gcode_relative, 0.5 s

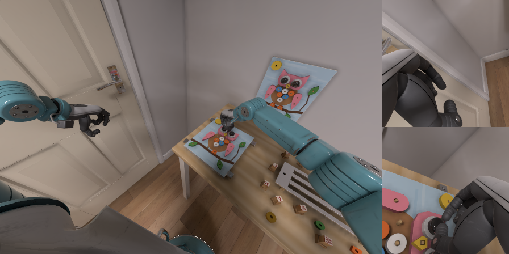R 646 47 50, 1 -1 -100, 77 63 0, 1, tips 18 33 106, 19 56 108, 6 43 74. L 333 470 166, 0 0 -100, -98 -17 0, 12, tips 17 -28 107, 17 -66 108, 7 -44 74. Base. Head 23 46. Camera 159 31 521, 64 27 -72, 39 -92 0

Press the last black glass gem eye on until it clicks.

T1 G91 G1 X0.2 Y0.0 Z-9.6 A0.0 B0.0 C0.0 S0.0
T1 M100 (thumb) 0.1 3.2 0.1
T1 M100 (index) 0.4 -2.9 0.1
T2 G91 G1 X0.0 Y0.0 Z0.0 A0.0 B0.0 C0.0 S11.4
